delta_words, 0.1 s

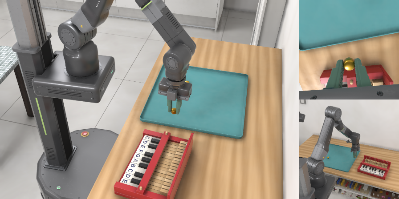R 86 850 987, 0 100 1, 93 0 -37, 20. Base. Camera 965, 0 63 78, 100 1 0

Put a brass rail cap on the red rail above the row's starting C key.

R left 17 down 3 near 44 ccw 1 close 20 B500500500
